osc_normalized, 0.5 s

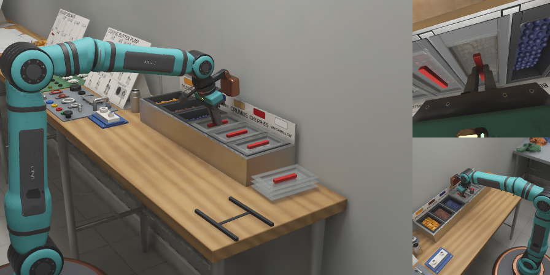R 406 574 106, 17 29 -94, -86 51 0, 13. Camera 1153 -1058 782, -40 83 -38, 90 43 -1

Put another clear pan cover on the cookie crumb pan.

[-0.004, 0.002, 0.001, 0.001, -0.005, -0.001, 0.46]
